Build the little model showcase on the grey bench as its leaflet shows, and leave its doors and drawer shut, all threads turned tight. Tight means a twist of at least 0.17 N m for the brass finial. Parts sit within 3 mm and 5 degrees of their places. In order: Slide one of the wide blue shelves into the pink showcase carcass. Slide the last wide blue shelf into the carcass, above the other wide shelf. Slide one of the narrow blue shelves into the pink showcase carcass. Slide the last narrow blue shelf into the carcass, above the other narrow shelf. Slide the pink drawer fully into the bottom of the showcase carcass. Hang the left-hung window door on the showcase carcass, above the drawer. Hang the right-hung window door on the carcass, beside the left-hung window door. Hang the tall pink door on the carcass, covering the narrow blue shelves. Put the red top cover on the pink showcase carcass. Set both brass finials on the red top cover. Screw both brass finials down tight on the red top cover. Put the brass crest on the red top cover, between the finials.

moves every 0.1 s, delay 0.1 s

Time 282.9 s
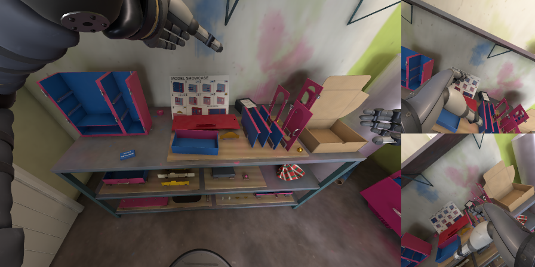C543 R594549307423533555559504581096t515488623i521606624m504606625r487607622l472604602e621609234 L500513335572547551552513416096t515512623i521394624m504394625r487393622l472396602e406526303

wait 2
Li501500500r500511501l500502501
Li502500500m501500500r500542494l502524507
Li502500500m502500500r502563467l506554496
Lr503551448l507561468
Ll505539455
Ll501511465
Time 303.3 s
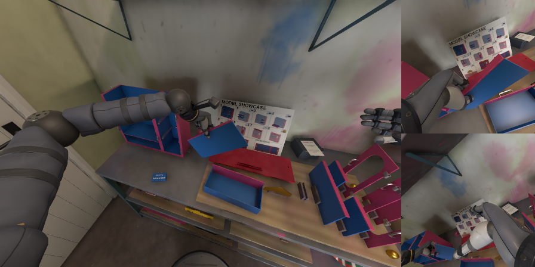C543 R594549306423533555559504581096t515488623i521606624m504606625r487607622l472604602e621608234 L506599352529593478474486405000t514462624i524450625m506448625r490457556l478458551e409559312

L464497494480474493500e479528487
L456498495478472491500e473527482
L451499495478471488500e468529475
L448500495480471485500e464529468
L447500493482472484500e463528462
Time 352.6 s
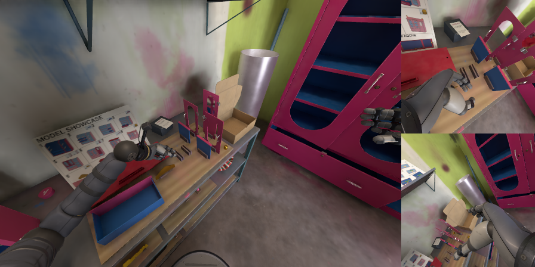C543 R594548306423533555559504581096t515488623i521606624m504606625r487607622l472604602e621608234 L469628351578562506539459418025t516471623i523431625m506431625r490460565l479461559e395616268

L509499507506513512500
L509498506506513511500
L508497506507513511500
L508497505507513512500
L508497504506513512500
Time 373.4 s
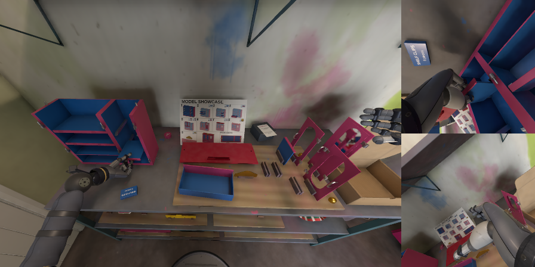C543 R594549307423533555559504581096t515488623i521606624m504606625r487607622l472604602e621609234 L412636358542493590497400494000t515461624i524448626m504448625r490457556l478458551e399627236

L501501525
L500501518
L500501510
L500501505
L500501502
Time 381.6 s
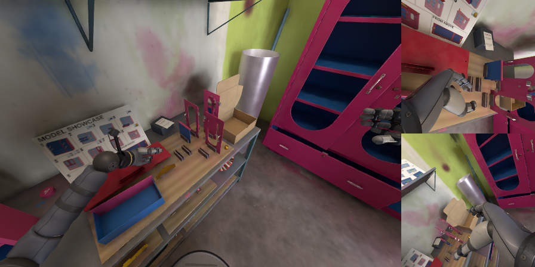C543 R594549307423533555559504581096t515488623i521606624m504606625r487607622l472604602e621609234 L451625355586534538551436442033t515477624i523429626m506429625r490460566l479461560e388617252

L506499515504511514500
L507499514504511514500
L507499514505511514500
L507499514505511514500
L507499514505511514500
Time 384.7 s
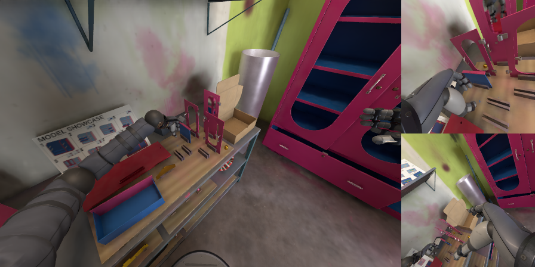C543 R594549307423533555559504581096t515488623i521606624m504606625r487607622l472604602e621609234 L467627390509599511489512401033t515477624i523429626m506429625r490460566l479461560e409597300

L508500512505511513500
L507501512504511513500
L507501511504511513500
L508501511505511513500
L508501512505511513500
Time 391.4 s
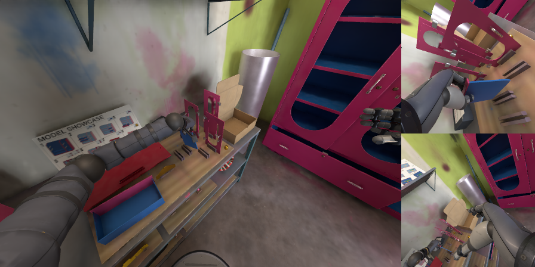C543 R594549307423533555559504581096t515488623i521606624m504606625r487607622l472604602e621609234 L481629384476593528441509420000t515460624i525448625m506447625r490458556l478459551e413593304

L504507477497496492500
L503504485498498495500
L501502493498499498500
hold
L500501500
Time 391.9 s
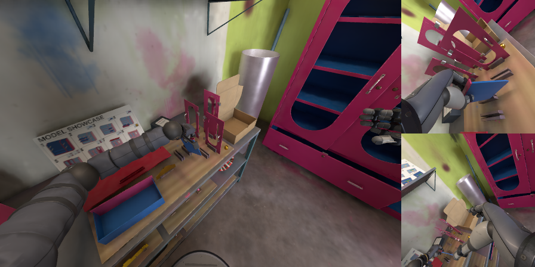C543 R594549307423533555559504581096t515488623i521606624m504606625r487607622l472604602e621609234 L483631377483595524445511417000t515460624i525448625m506447624r490458556l478459551e410596302

Li494517491m499515491r500499499
hold
R500495500e501495500 L500496500e500496500
R500487500e501487500 L500488500e500488500
R500479500e501480501 L500479500e500481500
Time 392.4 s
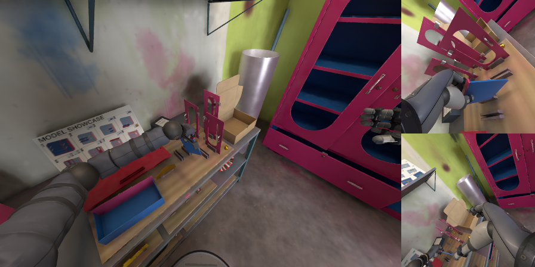C543 R594548307423533555559504581096t515488623i521606624m504606625r487607622l472604602e621609234 L483631376482596524445510417000t514460624i523448625m504448624r490457556l478459551e410596301

R500475499e502475501 L500473499e500477500
R499474499e503474501 L500473499e500476501
R499476499e502476500 L500476500e500477501
R500479500e500479500 L500479500e500479500
R500482500e498483499 L500482500e500481499
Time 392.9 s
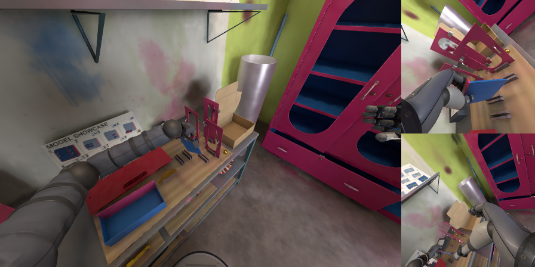C543 R594547306423533555559504581096t515488623i521606624m504606625r487607622l472604602e623607234 L483629376482595524445511417000t514460624i523448625m504448624r490457556l478459551e410595302

R500488500e494488498 L500488500i496519491m501514492e500484498
L500495500
hold
hold
hold
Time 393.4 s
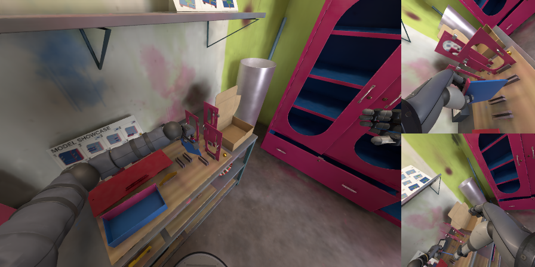C543 R594549307423533555559504581096t515488623i521606624m504606625r487607622l472604602e621609233 L483631376482596524445511417000t514460624i522448625m505447624r490457556l478459551e410596301

hold
B500500501
B500500508
B500500519
R499500501 L499500500 B500500532
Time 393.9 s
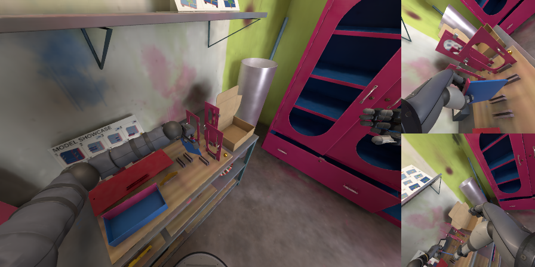C543 R594549307423533555559504581096t515488623i521606624m504606625r487607622l472604602e621609234 L483631377482595524445511417000t514460624i522448625m505447624r490457556l478459551e410596302

L498500500 B500500543
L497500500 B500500552
R498499500 B500500560
L499499499 B500500566
B500500572
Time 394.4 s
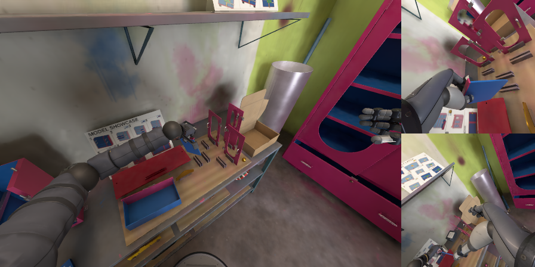C543 R594549307423533555559504581096t515488623i521606624m504606625r487607622l472604602e621609233 L482631376482595524445511417000t514460624i522448625m505447624r490457556l478459551e410596301

R499500500 B500500575
B500500578
L499499500 B500500578
B500500577
B500500573
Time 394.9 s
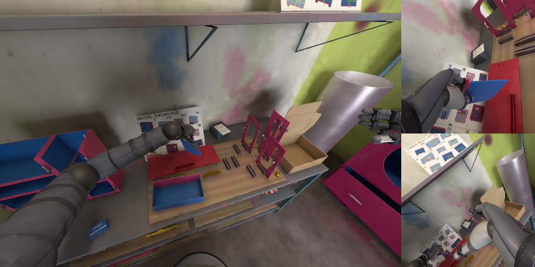C543 R593549307423533555559504581096t515488623i521606624m504606625r487607622l472604602e621609233 L482631376483596524445511417000t514460624i522448625m505447624r490457556l478459551e410596301

B500500569
B500500562
Lt504468483i496519490m500513493 B500500554
B500500545
R501500498 L502499499 B500500535
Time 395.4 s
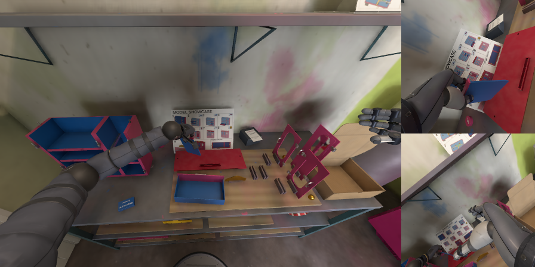C543 R593549307423533555559504581096t515488623i521606624m504606625r487607622l472604602e621609233 L482631376483596524445511417000t514460624i524449625m505447625r490457556l478459551e410596301

B500500524
B500500513
R502500499 L502500500
hold
hold
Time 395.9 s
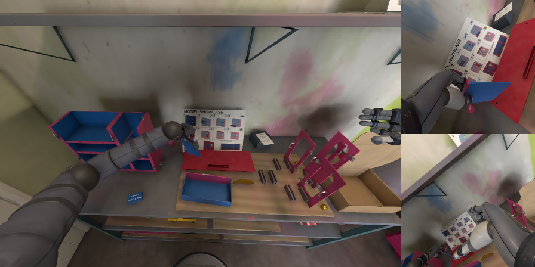C543 R594549307423533555559504581096t515488623i521606624m504606625r487607622l472604602e621609233 L483631376483596524445511417000t514461624i525449625m505447625r490457556l478459551e410596301

hold
hold
L499499499499498498500
L499497499497496496500
L498495498495493493500
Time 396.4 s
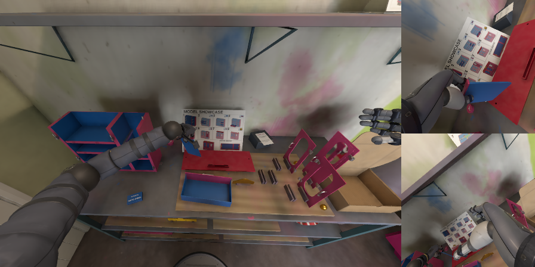C543 R594549307423533555559504581096t515488623i521606624m504606625r487607622l472604602e621609233 L483631376485596521448510416000t514461624i525449625m505447625r490457556l478459551e410596301

L497494497494490490500
L496494496493489489500
L495494496492488488500
L495494496492487488500
L495494495492487488500
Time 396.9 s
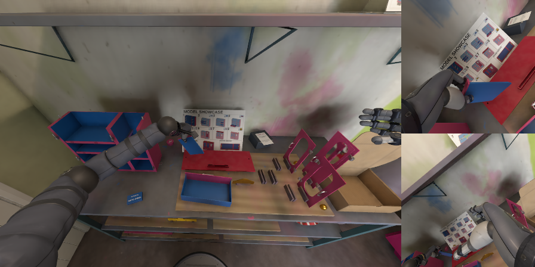C543 R594549307423533555559504581096t515488623i521606624m504606625r487607622l472604602e621609233 L481628374502600507469507405000t514461624i525449625m505447625r490457556l478459551e409598300

L495494495492488488500
L495495494492488489500
L494495493492487489500t505467483i494519490m500515492
L493495492492487488500
L492496492492488488500
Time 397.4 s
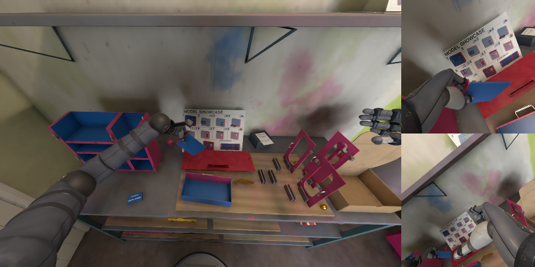C543 R594549307423533555559504581096t515488623i521606624m504606625r487607622l472604602e621609233 L479625370524597495493497400000t514460624i523449625m506447625r490457556l478459551e406601296

L491496491493488489500
L491497489493487489500m498514492
L490497489492487488500
L490497488492487488500e488504488
L489498487492487489500m496513493
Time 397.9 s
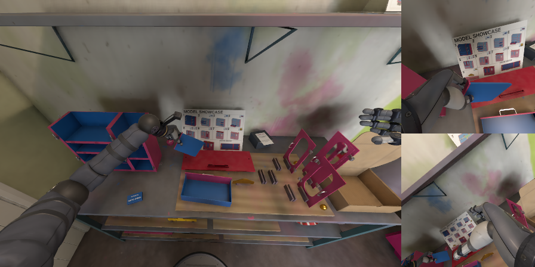C543 R594549307423533555559504581096t515488623i521606624m504606625r487607622l472604602e621609233 L475623364546588490515482403000t514460624i523449625m509447625r490457556l478459551e401604290

L488499485492487489500
L487499484492487488500
L486499483492488488500t507467483m500515491
L485500482493488489500
L484501481493487489500
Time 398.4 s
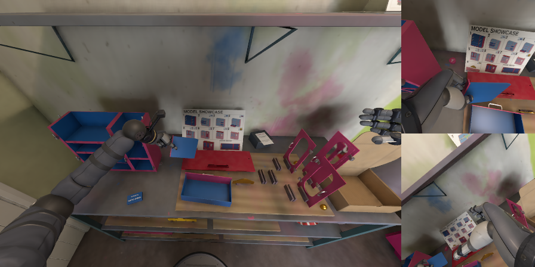C543 R594549307423533555559504581096t515488623i521606624m504606625r487607622l472604602e621609233 L468623355566574492531463412000t514460624i523449625m507447625r490457556l478459551e394607280

L484501481492487489500m498514492
L484501481492488489500
L484501482494489490500
L488501486495491492500
L492501490496494495500
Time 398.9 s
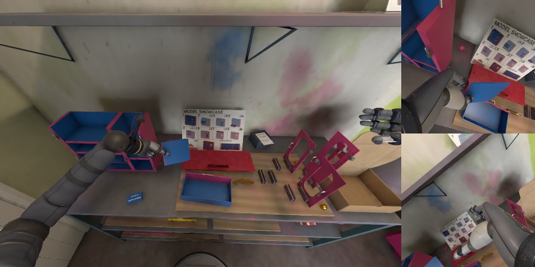C543 R594549307423533555559504581096t515488623i521606624m504606625r487607622l472604602e621609234 L461623346580560500541446426000t514460624i523449625m505447625r490457556l478459551e386609267

hold
L499500499
hold
hold
L498500497500499498500
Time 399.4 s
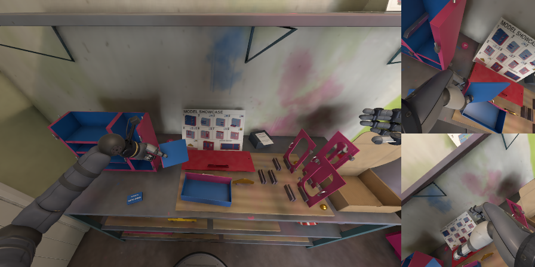C543 R594549307423533555559504581096t515488623i521606624m504606625r487607622l472604602e621609233 L460623345581559501541444428000t514460624i523449625m505447625r490457556l478459551e385608265

L495500494499497497500
L491501489497494495500
L487502485496491492500
L483503482495489490500
L480503479494488489500
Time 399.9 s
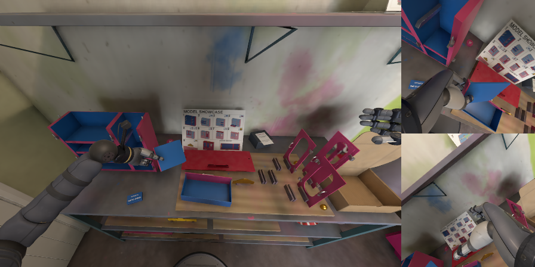C543 R594549307423533555559504581096t515488623i521606624m504606625r487607622l472604602e621609233 L454624339587549509543435437000t514460624i523449625m505447625r490457556l478459551e380607254

L479503478493487489500
L479504479493487489500
L479504480494487489500
L479504481494488489500e493489463
L479504483494488489500
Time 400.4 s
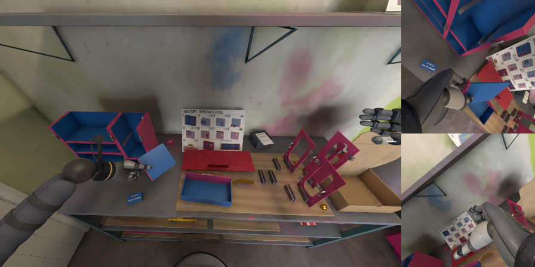C543 R594549307423533555559504581096t515488623i521606624m504606625r487607622l472604602e621609234 L443625329591533526541420457000t514460624i523448625m505447625r490457556l478459551e374602233

L478504484494487489500
L478504486494487489500
L479504488494487489500
L479504491494487489500
L479504494494487489500t508468483m499515492
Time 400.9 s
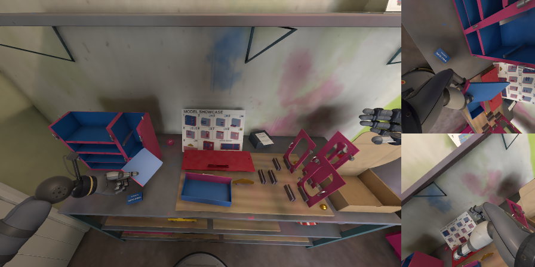C543 R594549307423533555559504581096t515488623i521606624m504606625r487607622l472604602e621609234 L432626323588519543533409474000t514460624i523448625m505447625r490457556l478459551e377602219

L481503498494487489500
L482502500495487488500
L482502503495487488500i495520489m496513492
L483501506495488489500
L484500510495488489500
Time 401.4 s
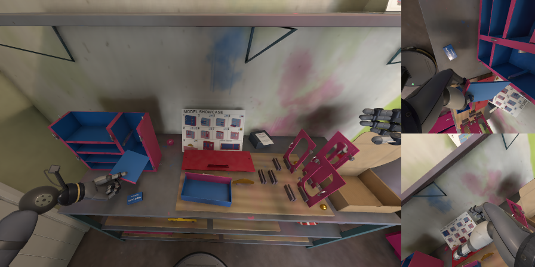C543 R594549307423533555559504581096t515488623i521606624m504606625r487607622l472604602e621609234 L420627324577506564515401492000t515460624i524449625m508447625r490457556l478459551e383607210

L484500512496487488500
L486501512496488489500
L489500511497490491500
L493500508498493494500
L495499505498496496500
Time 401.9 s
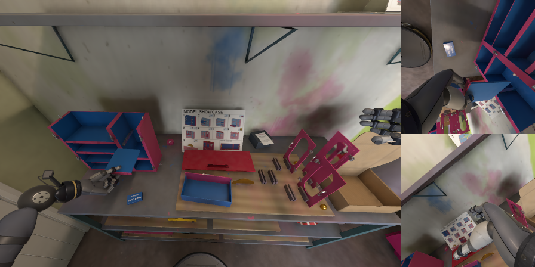C543 R594549307423533555559504581096t515488623i521606624m504606625r487607622l472604602e621609233 L413627330564498577498400499000t515460624i524449625m508447625r490457556l478459551e385610212

L498499503
hold
hold
hold
L503500501499498500500
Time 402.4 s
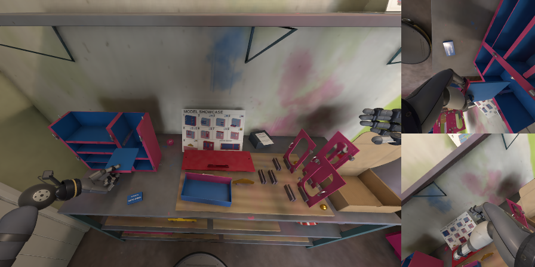C543 R594549307423533555559504581096t515488623i521606624m504606625r487607622l472604602e621609233 L412627331562498578496400501000t515460624i524449625m508447625r490457556l478459551e385610213

L506500504498496499500
L507499508498496498500i495519490m497515492
L507499511498497499500
L504500513
L502500512500500500500
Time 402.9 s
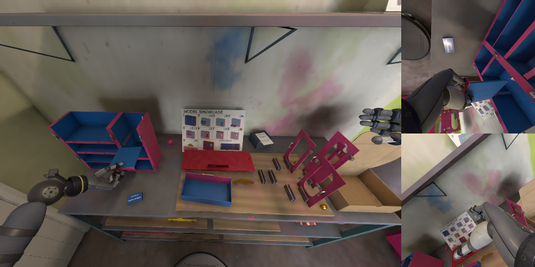C543 R594549307423533555559504581096t515488623i521606624m504606625r487607622l472604602e621609234 L415627336557500582494400504000t515461624i523448625m504448624r490457556l478459551e383611218

L500500510500503500500t507467483m501512493
L498500508500505500500e493495513
L496500510500505500500
L495500514500505500500
L496499520500504500500t505467483i495521489
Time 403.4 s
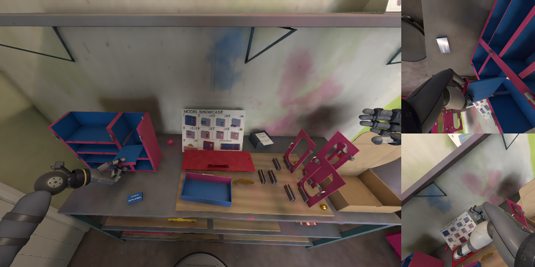C543 R594549307423533555559504581096t515488623i521606624m504606625r487607622l472604602e621609234 L414628342564500577494400505000t515461624i523448625m501449624r490457556l478459551e381609226

L496499526500502500500
L494500536501500500500t506466482i496517492m503512492
L492502544
L491503547
L496505507499500500500i493514493 B500500500
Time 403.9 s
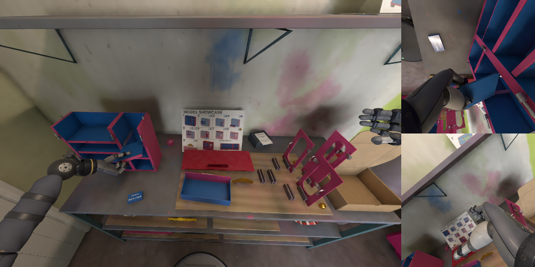C543 R594549307423532555559503581096t515488623i521606624m504606625r487607622l472604602e620609237 L415628353567500574493400507000t512463624i527449625m508451622r490457554l478459550e379610240

L495506506
Li495516492m496512493
hold
hold
hold
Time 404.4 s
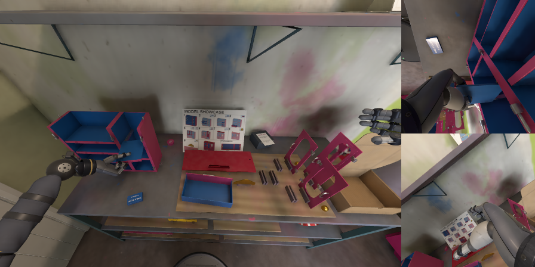C543 R594549307423533555559504581096t515488623i521606624m504606625r487607622l472604602e622609234 L415629350567501574493401507000t511461624i519450624m509448623r490457555l478459551e380609236

L504499499499502500500
L503499498498503500500
L502498496498504501500
L501496495497505501500
L500496495496505501500
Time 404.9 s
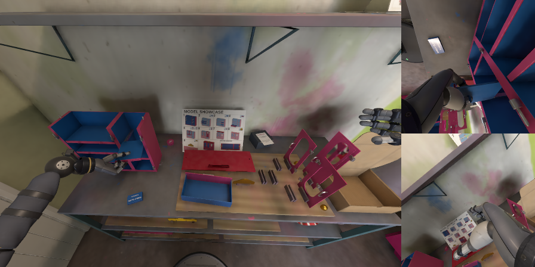C543 R594549307423533555559504581096t515488623i521606624m504606625r487607622l472604602e621609233 L415628349571504570494401511000t510461624i519450624m509448623r490457555l478459551e378607238

L498496497497505501500
L496497498497505501500
L496497498496505501500
L498496498497505500500
L499497498498503500500t508466482i501515492m497513493
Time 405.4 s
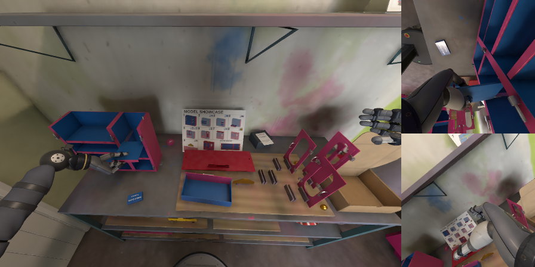C543 R594549307423533555559504581096t515488623i521606624m504606625r487607622l472604602e621609233 L413627348577509563497402518000t510461624i518449624m508448623r490457555l478459551e376604241

hold
hold
Lm503516491
hold
hold
